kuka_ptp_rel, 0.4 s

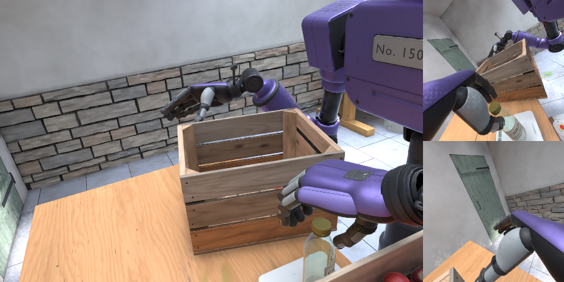R joints -11 16 37 145 20 -68 74, 597 -634 262, 82 27 -51, 37 -92 12, 168, tips 26 -19 216, 37 182 218, 7 183 219, -22 184 213, -49 181 180. L joints 73 60 -76 138 80 -41 4, 483 93 227, 3 -30 -95, -27 92 -29, 69, tips 26 -34 218, 37 -129 219, 7 -129 220, -22 -130 213, -48 -133 192. Torso joints 445. Camera 864 504 727, -29 -85 -45, -92 37 -11

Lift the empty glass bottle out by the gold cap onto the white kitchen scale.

L: PTP_REL {A1 4.35, A2 0.20, A3 3.61, A4 0.63, A5 6.21, A6 -3.71, A7 1.04}
